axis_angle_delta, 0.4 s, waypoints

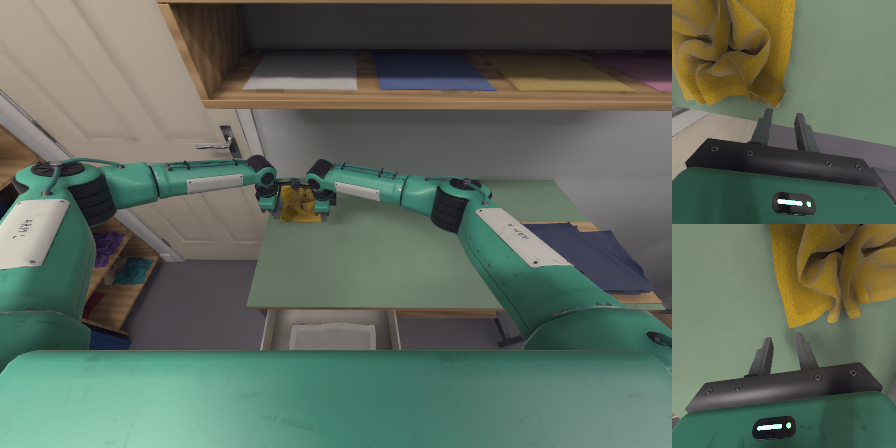R 672 45 888, 11 0 -99, 99 -3 11, 33. L 675 217 900, 10 -2 -99, -99 4 -11, 33. Base. Head 0 52. Camera 132 2 1528, 61 0 -79, 0 -100 0

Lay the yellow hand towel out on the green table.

right position: 1.9 0.6 -0.9; rotation: -0.02 -0.25 0.97 3.6
left position: 1.9 0.1 -0.4; rotation: 0.10 -0.22 -0.97 4.1
base: 0.0 0.0 0.0
